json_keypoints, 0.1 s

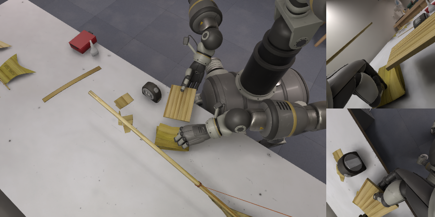R 439 139 809, 55 83 -9, 8 -16 -98, 0, tips 14 32 104, 18 45 105, 4 43 105, -10 43 100, -22 40 91. L 478 307 768, 41 1 -91, -91 -3 -41, 0, tips 18 -37 67, 16 -33 101, 5 -36 62, -8 -33 55, -18 -32 50. Camera 578 566 1466, -8 -48 -87, -99 14 1
{"right": {"points": [372.7, 39.1, 820.0, 438.2, 140.2, 819.2, 439.8, 137.0, 799.5], "thumb": [13.8, 32.1, 103.7], "index": [18.1, 45.2, 105.1], "middle": [4.2, 43.5, 104.9], "ring": [-9.7, 42.9, 100.4], "little": [-21.6, 40.2, 91.1]}, "left": {"points": [428.4, 305.4, 877.0, 469.0, 306.3, 763.6, 487.2, 306.8, 771.9], "thumb": [18.1, -37.2, 67.3], "index": [15.8, -33.0, 101.2], "middle": [5.2, -36.3, 62.2], "ring": [-8.4, -33.5, 55.3], "little": [-18.4, -32.2, 49.9]}}

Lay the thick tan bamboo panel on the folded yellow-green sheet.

{"right": {"points": [370.3, 63.5, 821.2, 447.3, 156.1, 820.0, 448.9, 152.3, 800.4], "thumb": [15.9, 63.1, 85.8], "index": [16.1, 25.8, 94.6], "middle": [4.2, 33.4, 99.3], "ring": [-9.6, 42.1, 100.1], "little": [-20.8, 39.2, 90.6]}, "left": {"points": [428.7, 305.4, 871.2, 468.6, 306.2, 757.6, 486.8, 306.7, 765.7], "thumb": [18.4, -37.5, 67.7], "index": [14.9, -34.6, 102.0], "middle": [5.1, -36.3, 62.1], "ring": [-8.4, -33.5, 55.2], "little": [-18.3, -32.2, 49.8]}}
